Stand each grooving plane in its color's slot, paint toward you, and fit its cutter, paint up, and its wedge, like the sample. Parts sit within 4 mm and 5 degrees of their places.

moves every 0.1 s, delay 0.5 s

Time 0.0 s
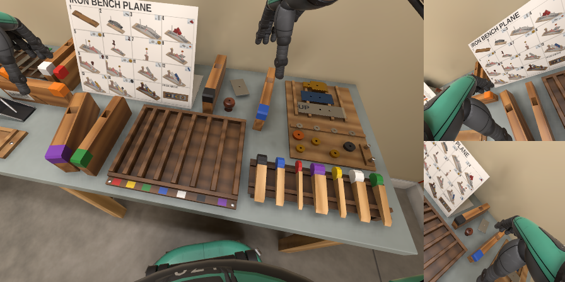C556 R529551334499600499485501599096t515488623i521606624m504606625r487607622l472604602e605542286 L410560330500600500515500401096t515512623i521394624m504394625r487393622l472396602e384559242

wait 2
Ri501500500r500489501l500498501
Ri502500500m501500500r500458494l502476507
Rm502500500r502437467l506446496
Rm502500500r503451448l507440468
Ri501500500l505464455
Rl501491466
Rl500501485
Rr500501495
Rl500500497
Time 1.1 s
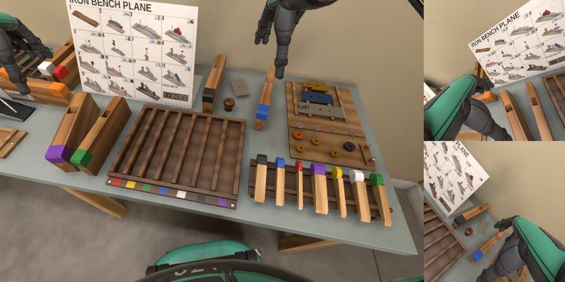C556 R529551334499600499485501599096t515488623i523605624m505606625r489548601l476560605e605542286 L410560330500600500515500401096t515512623i521394624m504394625r487393622l472396602e384559242

R499501499499500501500
R496502497497500503500
R493504496496501505500
R490505494494501507500e501499499
R488506492491502510500e502498498
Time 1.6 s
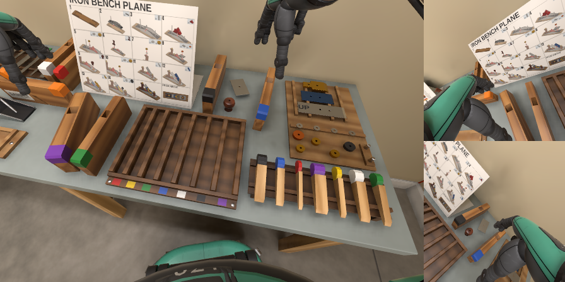C556 R529551334499600499485501599096t515488623i524605624m506606625r490540568l479539561e605542286 L410560330500600500515500401096t515512623i521394624m504394625r487393622l472396602e384559242

R486506490489502512500e502499498
R484506488487503514500e502501498
R481505486485504515500e503501498
R479504484482506517500e502501498
R477502482479507519500e502501498
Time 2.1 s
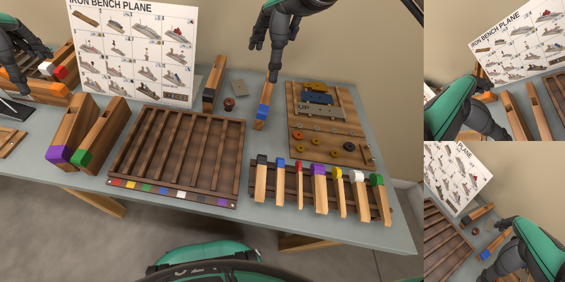C556 R526553332492599492486507599096t515488623i524605624m506606625r490540566l478539559e605543286 L410560330500600500515500401096t515512623i521394624m504394625r487393622l472396602e385559242

R476498480476509520500e503501497
R476494480473510521500e502501497
R476489481469512522500e502502497
R477485482465513522500e503502497
R478479485462515522500e503502497
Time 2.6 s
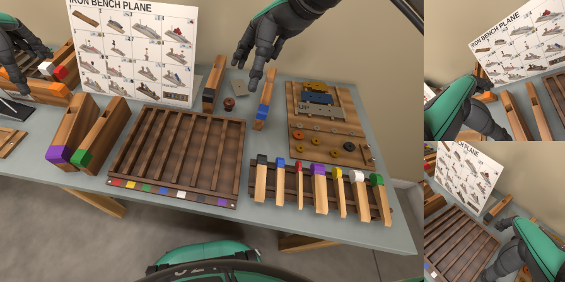C556 R515555324466588468489529595096t515488623i524605624m506606625r490540566l478539559e606543285 L410560330500600500515500401096t515512623i521394624m504394625r487393622l472396602e385559242

R480473489459517522500e503501496
R482468495455518521500e503502496
R486464501451518521500e503502496
R490462510447518520500e503502496
R496462519443518519500e504502495
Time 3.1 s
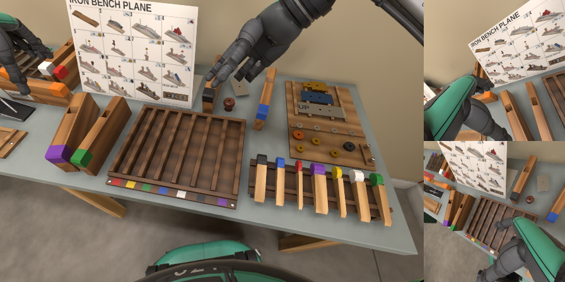C556 R502549313431545443488570570096t515488623i524605624m506606625r490540566l478539559e607543284 L410560330500600500515500401096t515512623i521394624m504394625r487393622l472396602e384559242

R501463528440517518500e504502495
R507467537438516518500e504503495
R512471545435515519500e503503495
R517478551433513519500e504504494
R523487556432511520500e504502495
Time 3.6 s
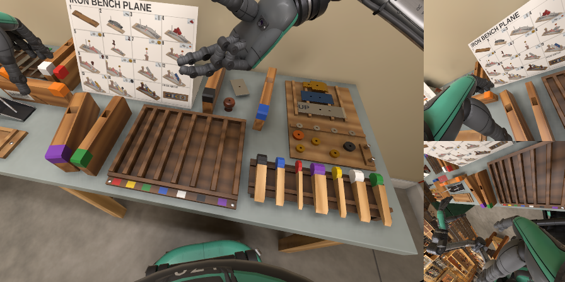C556 R494529315411473463470595502096t515488623i524605624m506606625r490540566l478539559e608544282 L410560330500600500515500401096t515512623i521394624m504394625r487393622l472396602e385559242

R527497559431509521500e504502495
R531507560430507523500e503503495
R534516558430506526500e503503494
R536525555431505528500e504502494
R537532550432504529500e504502494
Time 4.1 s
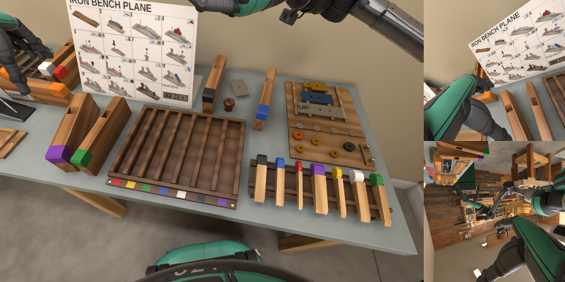C556 R499513339424447538439537430096t515488623i524605624m506606625r490540566l478539559e610545280 L410560330500600500515500401096t515512623i521394624m504394625r487393622l472396602e384559242

R537538546435505531500e503503495
R536543541437506531500e502503496 L500499500
R535548536440508529500e501502498
R533552531444511524500e500502500
R530554525450512515500e498502502
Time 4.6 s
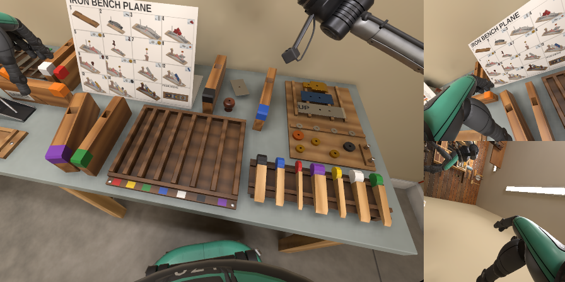C556 R516522370442502581441430460096t515488623i524605624m506606625r490540566l478539559e612545278 L410560330500600500515500401096t515512623i521394624m504394625r487393622l472396602e384559242

R523552517458508504500e496502505
R519545509468504492500e494501507
R512537500477497483500e493500509
R509529494484492478500e493497510
R506523490488487476500e492497511
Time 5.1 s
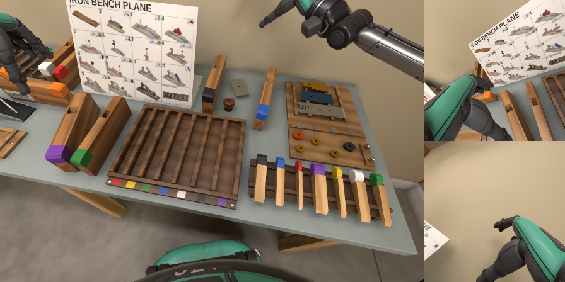C556 R532548387438552559484418555096t515488623i524605624m506606625r490540566l478539559e613545276 L410560330500600500515500401096t515512623i521394624m504394625r487393622l472396602e384559242

R505517487492483476500
R505512485494480477500
R506509483495479479500
R506506483496479482500
R505503483497479484500
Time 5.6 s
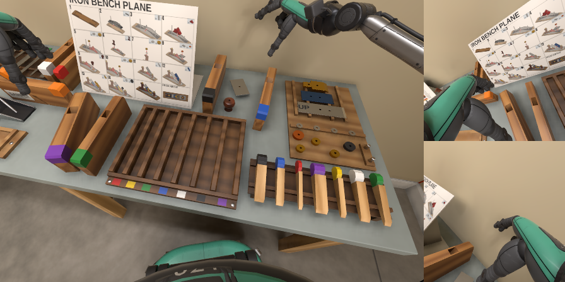C556 R540570388453584527470456584096t515488623i524605624m506606625r490540566l478539559e610546280 L410560330500600500515500401096t515512623i521394624m504394625r487393622l472396602e384559242

R505501484498479487500
R505499485498480489500
R504498487498481491500
R503497488498483493500
R503497490498486495500
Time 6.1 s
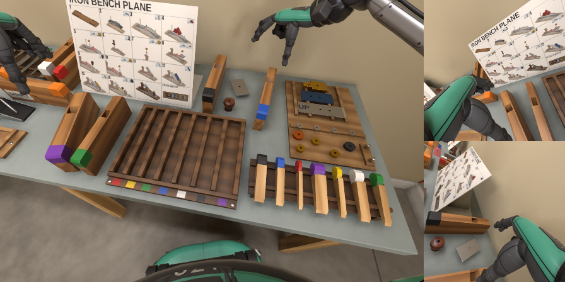C556 R544576379481598508430481569096t515488623i524605624m506606625r490540566l478539559e606543284 L410560330500600500515500401096t515512623i521394624m504394625r487393622l472396602e384559242

R503497491499489496500
R502498493499491497500
R502498495499493498500
R501498497499496499500
R500499498500498499500
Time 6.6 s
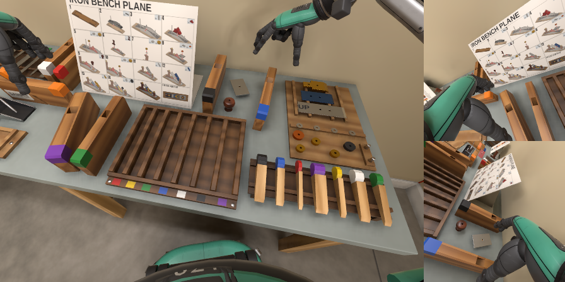C556 R546575372496600502409496542096t515488623i524605624m506606625r490540566l478539559e603541288 L410560330500600500515500401096t515512623i521394624m504394625r487393622l472396602e384559242

hold
R500500500
hold
hold
R500503500t500501500i500497501 L497501498500504500500
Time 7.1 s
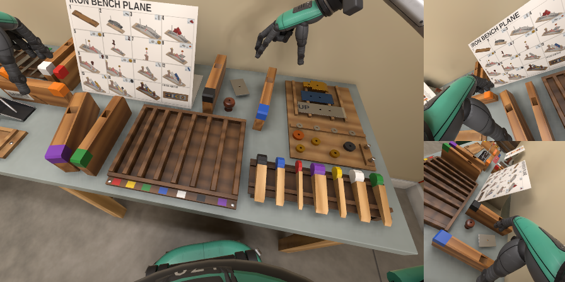C556 R547574369500600500405500531096t515488623i524605624m506606625r490540566l478539559e602541289 L410560330500600500515500401096t515512623i521394624m504394625r487393622l472396602e384559242

R500506499t500507502i500494502m500496501r500500499 L494503496500508500500
R500507499t500502501i500496501m500498500r499500500 L490506493500513500500
R500507500t500505501i500495500m500496500r500500501 L489507492500517500500
R500507500t500504500m500496499 L487507491500519500500
R500508500i500497500m500496500 L487508491500519500500
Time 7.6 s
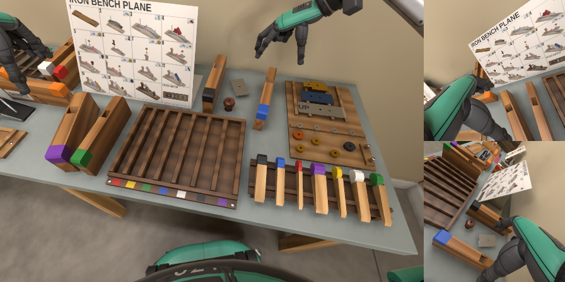C556 R547574369500600500405500530096t515488623i524605624m506606625r490540566l478539559e602541289 L410560330500600500515500401096t515512623i521394624m504394625r487393622l472396602e384559242

R500507500t500503500i500497500m500495500 L486509491501519500500
R500507500t500504500i500496500m500495500r500500499 L486509492500519499500
R500507500t500505499i500496500m500495500 L486508491500519500500
R500508500t500494499i500496500m500495500 L487508491500519500500
R500508500i500496500m500495500 L487508491500520500500
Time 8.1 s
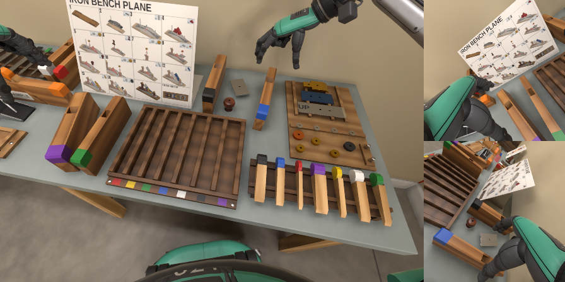C556 R547578369500600500405500530090t515494624i524597626m506601625r490540567l478539559e602542289 L405563326500600500488500401096t515512623i521394624m504394625r487393622l472396602e382559235

R500507500i500496500m500495500 L487508491500520500500
R500507500i500496500m500495500 L487508491500519500500
R500507499t500504501i500499500m500499500 L487508491500519500500
R500507499t500515502i500495500m500495499r500501498l501501499 L487509492500519500500
R500507500t500504500i500496500m500495500r500500501l501500500 L487509492500520500500
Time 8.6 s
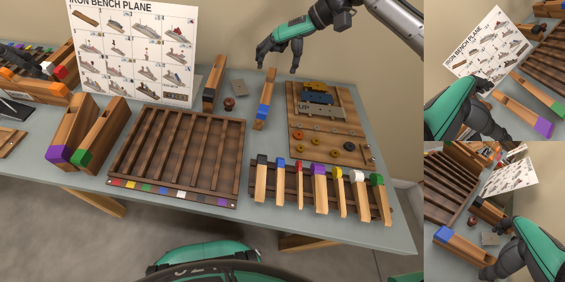C556 R547582369500600500405500530082t515495625i524591626m506593625r490540566l478539559e602543288 L398567322500600500456500410096t515512623i521394624m504394625r487393622l472396602e381559229

R500507500t500505499i500496500m500495500r500500501 L487508491499519500500
R500507500t500505499i500496500m500495501l500500501 L488507491500518501500
R500507500t500508499i500495500m500495500 L491506493500515501500
R500507500t500509500i500495500m500495500 L493504495500511500500
R500508500499500500500t500510500i500495500m500495500 L496502498499506500500
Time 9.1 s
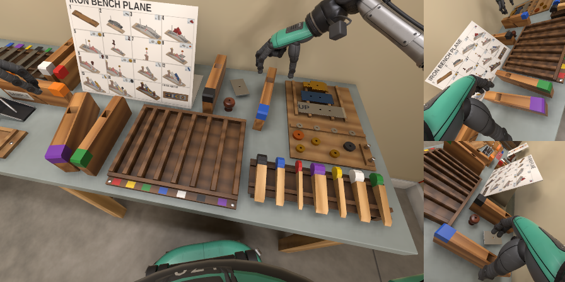C556 R547586369500600500405500530069t515501626i524585626m506586625r490540565l479539559e602545288 L392571317501600501428501430096t515512623i521394624m504394625r487393622l472396602e381559228

R500507500t500502500i500498500m500498500
Rt500510499i500493499m500494499r500500498l500500498
R501501500t500501500i500498500m500498500r499500500l501500500 L500499499
Rt500504500l500500501
Rr500500501l500500501
